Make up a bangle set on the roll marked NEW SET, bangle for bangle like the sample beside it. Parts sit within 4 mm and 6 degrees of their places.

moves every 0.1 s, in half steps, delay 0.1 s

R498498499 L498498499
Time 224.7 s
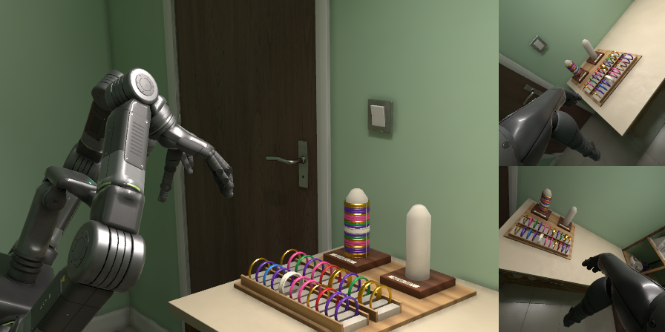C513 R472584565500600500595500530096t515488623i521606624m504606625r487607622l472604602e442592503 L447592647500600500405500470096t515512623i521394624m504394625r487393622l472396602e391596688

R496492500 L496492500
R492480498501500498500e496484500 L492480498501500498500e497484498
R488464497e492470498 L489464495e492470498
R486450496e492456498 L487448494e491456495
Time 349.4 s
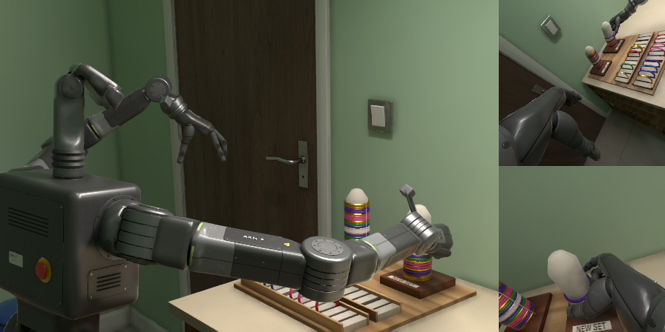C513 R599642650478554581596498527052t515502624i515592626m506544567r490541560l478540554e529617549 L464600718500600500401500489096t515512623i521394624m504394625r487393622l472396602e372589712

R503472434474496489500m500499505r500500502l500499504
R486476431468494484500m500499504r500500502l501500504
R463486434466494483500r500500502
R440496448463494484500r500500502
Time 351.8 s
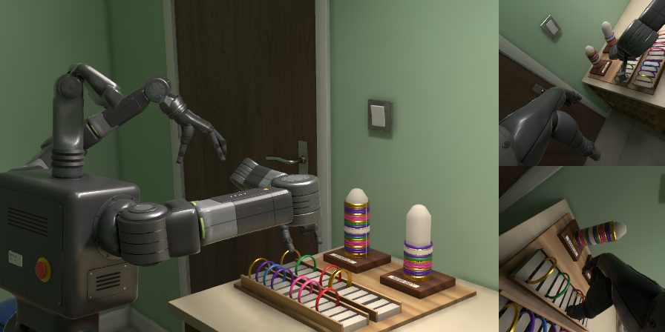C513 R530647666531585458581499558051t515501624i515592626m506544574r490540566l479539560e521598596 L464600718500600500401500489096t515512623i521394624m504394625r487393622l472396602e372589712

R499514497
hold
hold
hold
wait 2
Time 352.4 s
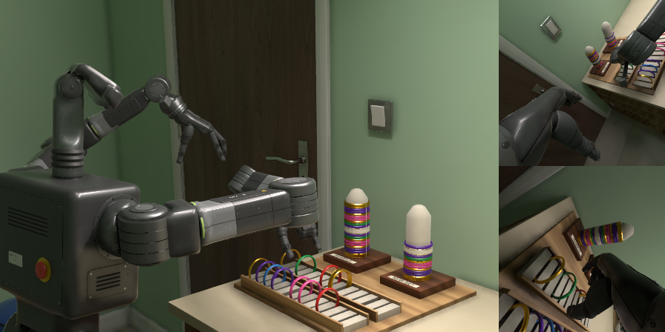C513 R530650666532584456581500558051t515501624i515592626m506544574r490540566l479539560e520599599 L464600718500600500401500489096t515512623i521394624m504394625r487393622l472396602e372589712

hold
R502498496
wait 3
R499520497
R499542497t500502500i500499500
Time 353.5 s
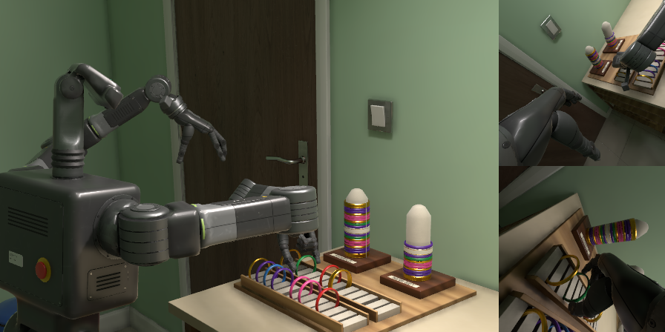C513 R530659666532584456581500558042t514508624i514586626m506544574r490540566l479539560e520604599 L464600718500600500401500489096t515512623i521394624m504394625r487393622l472396602e372589712

R499506497t503508500i501494500m500500497r500500498l500500498
Rt503512500i501490500r500500497l501500497
Rm500500497r500500497
Rt502513500i501488500m500500497r500500497l501501497
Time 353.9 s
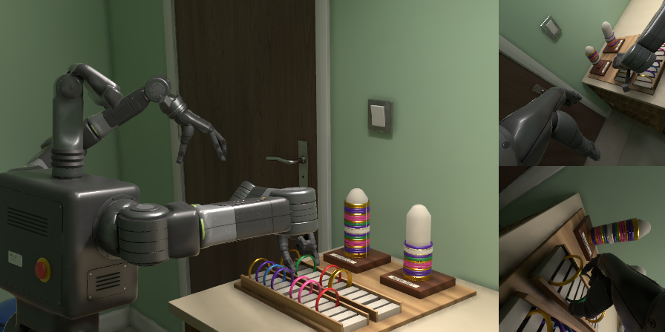C513 R530660666532584456581500559042t514508624i514586625m506544572r490540564l479539557e520604599 L464600718500600500401500489096t515512623i521394624m504394625r487393622l472396602e372589712

Rm500500497r500500497
R501490498m500500497r500500497l500500498
R501470498t503512499m500500497r500500497l500500498
R502442496507502503500
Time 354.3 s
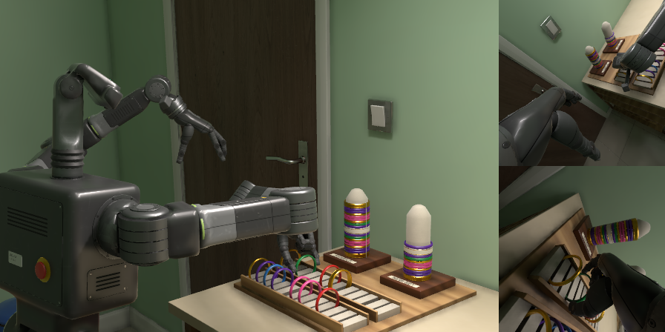C513 R530659666532584456581500559041t515508625i515586626m506544568r490540560l479540555e520604599 L464600718500600500401500489096t515512623i521394624m504394625r487393622l472396602e372589712

R501418494518504508500m500500497r500501498l500501498
R509406489529508513500
R523406486535508515500
R542412483536508518500t499511499m500501498r499501498l500501498
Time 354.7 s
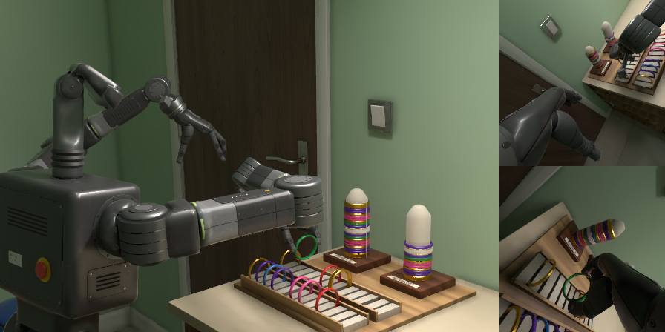C513 R531643666525591467583497555041t516509624i515586626m506544564r490541558l479541552e523598594 L464600718501600500401500489096t515512623i521394624m504394625r487393622l472396602e372589712

R558422482536510518500
R570430478538510519500
R578440477538510519500r500502499
R581448474536508518500
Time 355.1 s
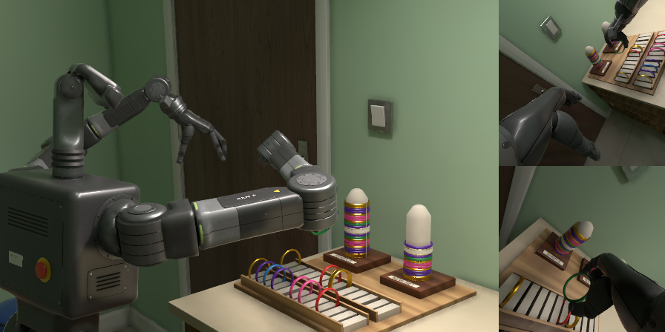C513 R543629663511599491587495549042t515508624i515586626m506545563r490541556l478542551e528594580 L464600718500600500401500489096t515512623i521394624m504394625r487393622l472396602e372589712

R583454475537508516500
R585458474537510516500
R587460475537510516500
R587464477537510516500
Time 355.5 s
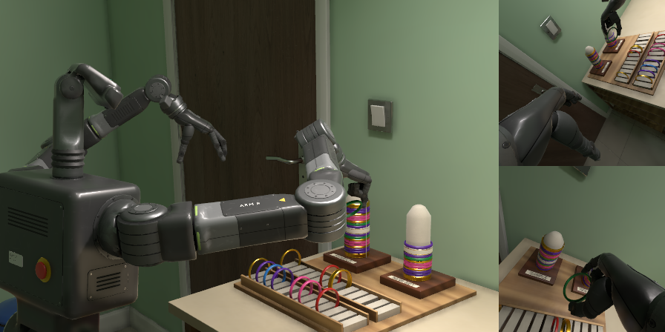C513 R560620659499599515591495542042t515508624i515586626m506545563r490543556l478542551e530595566 L464600718500600500401500489096t515512623i521394624m504394625r487393622l472396602e372589712

R589468476539510517500
R590476474539510517500
R592482474537508516500t501512500
R587490475535508515500
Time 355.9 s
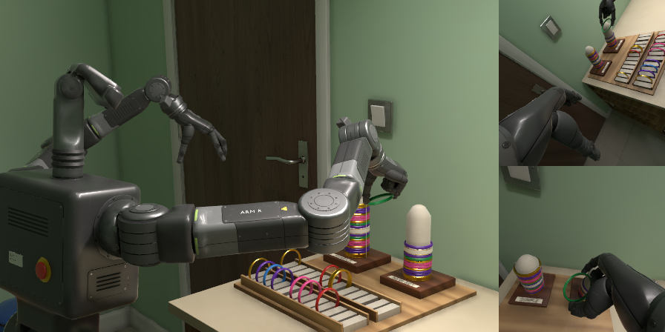C513 R578614656489591541594496534042t515508624i515586626m506545563r490543556l478542551e531598559 L464600718500600500401500489096t515512623i521394624m504394625r487393622l472396602e372589712

R587496477535510515500
R574504480531508514500
R554506486524506510500
R534506491515504505500
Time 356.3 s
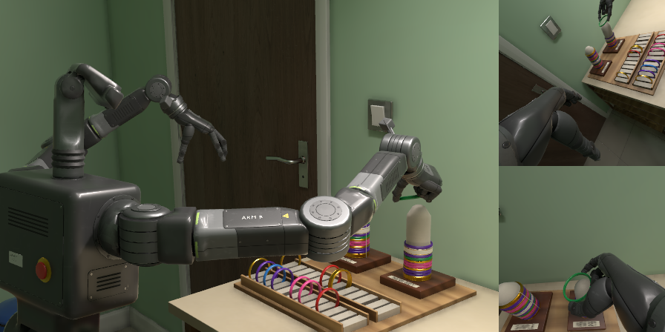C513 R595614652482577561596500529042t515508624i515586626m506545563r490543556l478542551e531601558 L464600717500600500401500489096t515512623i521394624m504394625r487393622l472396602e372589712

hold
R501498498502502501500
R496494500500502500500
hold
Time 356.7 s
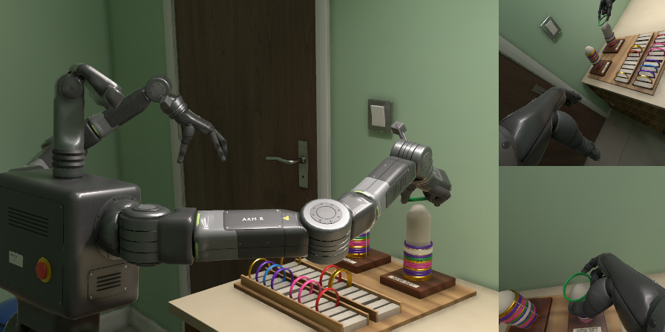C513 R598614652481574565596500527042t515508624i515586626m506545563r490543556l478542551e531603559 L464600717500600500401500489096t515512623i521394624m504394625r487393622l472396602e372589712

hold
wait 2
R496496500
R493496501
hold
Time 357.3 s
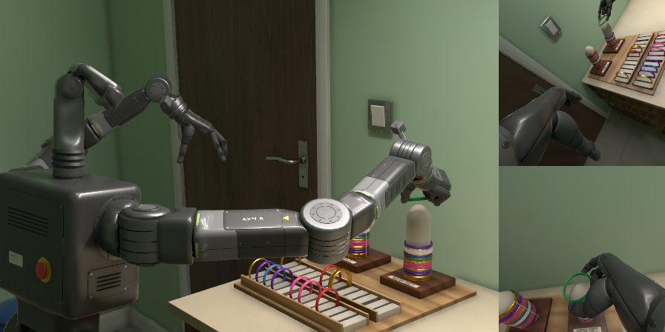C513 R598614652482574564596500527042t515508624i515586626m506545563r490543556l478542551e531602559 L464600717500600500401500489096t515512623i521394624m504394625r487393622l472396602e372589712

R496496500
hold
hold
R497512497501498498500
R498528495503498497500
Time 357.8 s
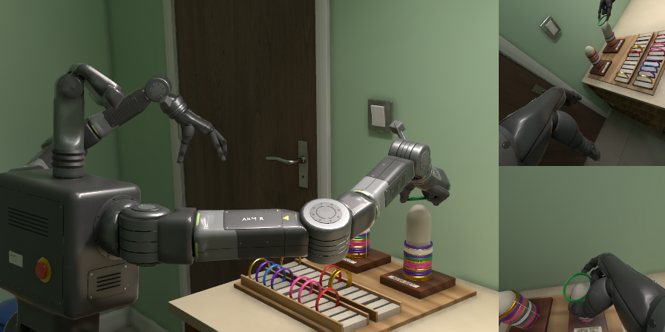C513 R598614652482574564596500527042t515508624i515586626m506545563r490543556l478542551e531602559 L464600717500600500401500489096t515512623i521394624m504394625r487393622l472396602e372589712

R501538494505500498500
R500534496507500499500
R498528495516500503500
R500522491527500507500
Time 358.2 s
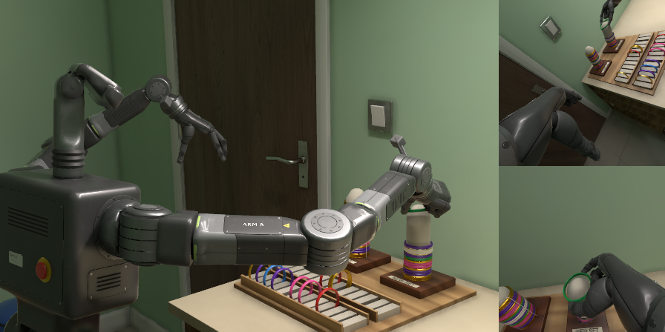C513 R598622651482572567596498528042t515508624i515586626m506545563r490543556l478542551e531607556 L464600717500600500401500489096t515512623i521394624m504394625r487393622l472396602e372589712

R500520491533500510500
R499524493531500509500
R498532495520500504500
R496538498
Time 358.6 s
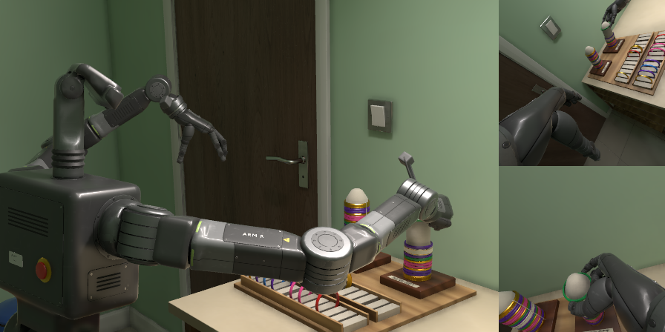C513 R598626650478555581596498527042t515509624i515586626m506545563r490543556l478542551e530614551 L464600717500600500401500489096t515512623i521394624m504394625r487393622l472396602e372589712

R496544500
R496548500
R497544501
R498534499t500508500i501491500
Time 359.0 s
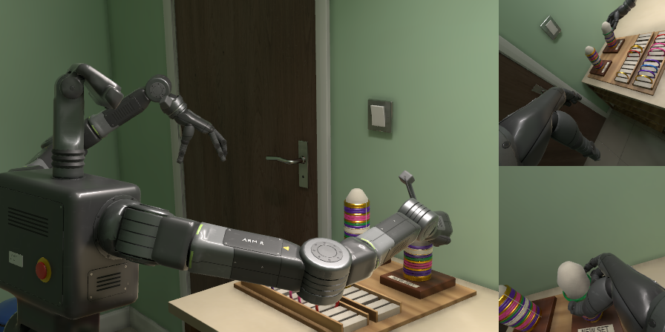C513 R598636651478554581596498527042t516509624i515586626m506545563r490543556l478542551e529619550 L464600717500600500401500489096t515512623i521394624m504394625r487393622l472396602e372589712

R498520499t500503500i500497500
R496510498t500499500i500501500
R496502500t500499500i500501500
Rt500498500i500502500
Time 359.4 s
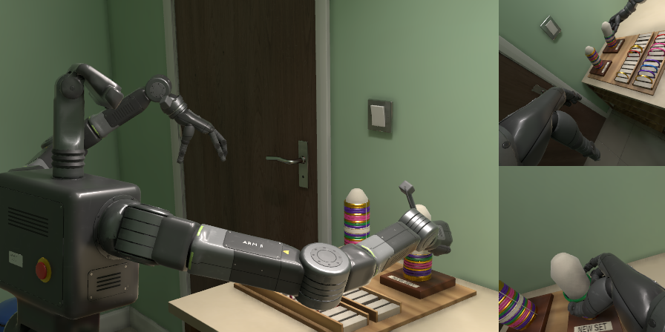C513 R598641650478554581596498527044t515507624i515587626m506545563r490543556l478542551e528621550 L464600717500600500401500489096t515512623i521394624m504394625r487393622l472396602e372589712

Rt500498500i500502500
Rt500496500i500504500
Rt500495500i500503500m500499504r500499504l500499503
R500492489498500499500m500498507r500499503
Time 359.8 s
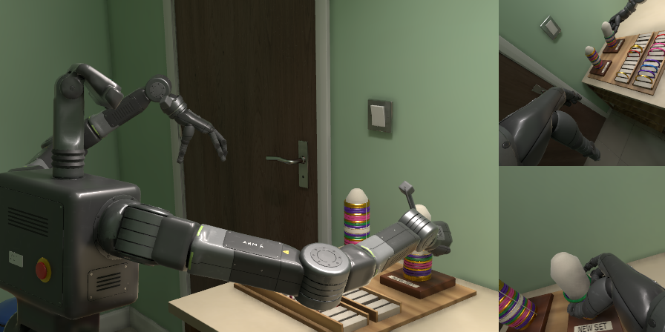C513 R598641651478554581596498527049t515504625i515591626m506545563r490543556l478542551e528621550 L464600717500600500401500489096t515512623i521394624m504394625r487393622l472396602e372589712

R506484470494498498500m500499508r500498506l501498506
R506476446487498494500m500500506r500499504l500499504
R500472430476496490500m500501504r500500504l500500503
R479476423468494484500m500500503r500500503l500500502
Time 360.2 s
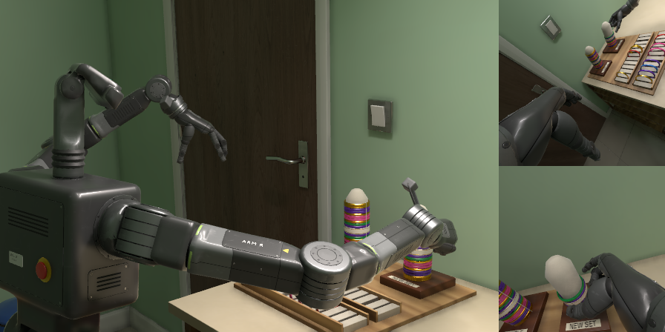C513 R599638643479559578596497528051t515501625i515591626m506543572r490541562l478540557e528619547 L464600717500600500401500489096t515512623i521394624m504394625r487393622l472396602e372589712

R452486429464492482500m500500502
R426500450463492484500r500500502
R407504477463494484500r500500502l501500501
R402504510463492484500r500499501
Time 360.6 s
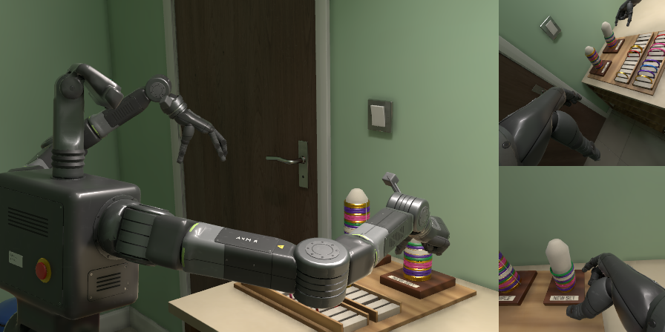C513 R590637630484579560594493534051t515501625i515591626m506543574r490541565l478540558e526612532 L464600717500600500401500489096t515512623i521394624m504394625r487393622l472396602e372589712

R401500538461492483500r500499501
R410496557463492484500l500499501
R414496567463492484500
R418494569463494484500
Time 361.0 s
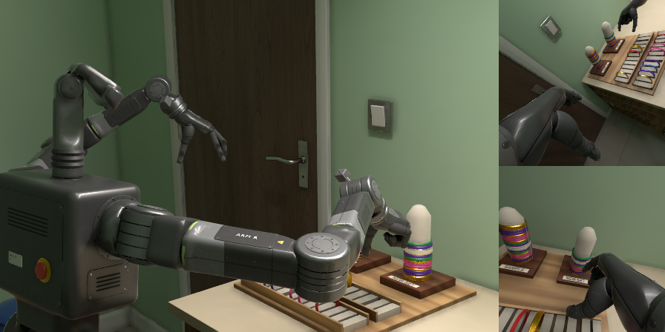C513 R571638636492593537591492540051t515501625i515591626m506543574r490540566l479539559e527610533 L464600718500600500401500489096t515512623i521394624m504394625r487393622l472396602e372589712

R417494571463494484500i500501500
R417494571464492482500
R417496571463492484500
R417496571463494484500
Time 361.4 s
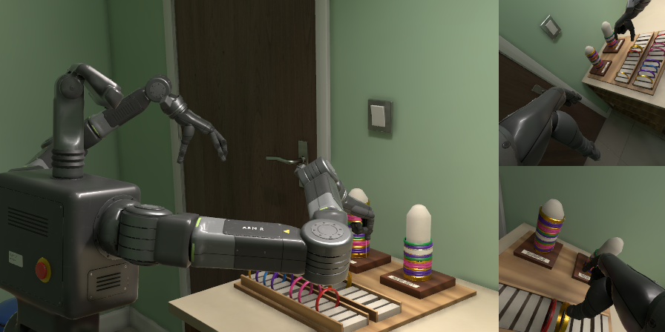C513 R555638650503599512588492547052t515501625i515592626m506543574r490540566l479539560e530610551 L464600718500600500401500489096t515512623i521394624m504394625r487393622l472396602e372589712

R417496571461494483500
R416498573462492481500
R420498570464492482500
R418504569463494484500e458462626
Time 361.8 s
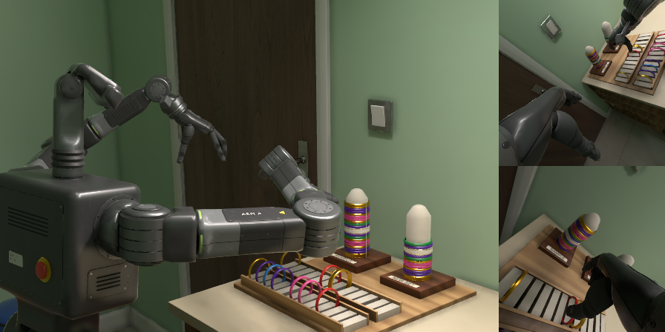C513 R539638663515598487585494553052t515501625i515592626m506543574r490540566l479539560e529606577 L464600718500600500401500489096t515512623i521394624m504394625r487393622l472396602e372589712

R419512567463494484500e447444623
R427524562466494483500e440452613
R442540549470494485500e439470596
R463548530476496490500e452490566
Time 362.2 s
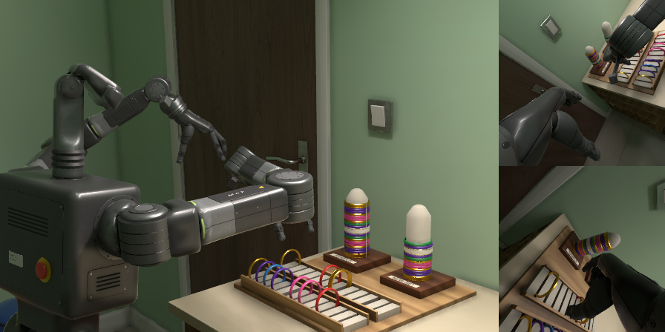C513 R524642676527589464582498557052t515501625i515592626m506543574r490540566l479539560e518597601 L464600718500600500401500489096t515512623i521394624m504394625r487393622l472396602e372589712

R481542514485496494500
R495530502494498498500
R499514497
R501502498500500500500
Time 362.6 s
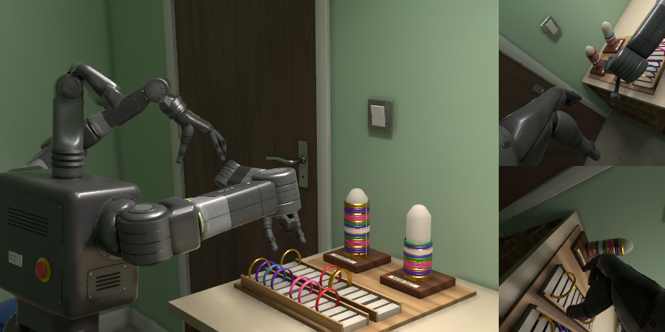C513 R520649679532584456581500559052t515501625i515592626m506543574r490540566l479539560e511597611 L464600718500600500401500489096t515512623i521394624m504394625r487393622l472396602e372589712

hold
hold
hold
hold
R502498494
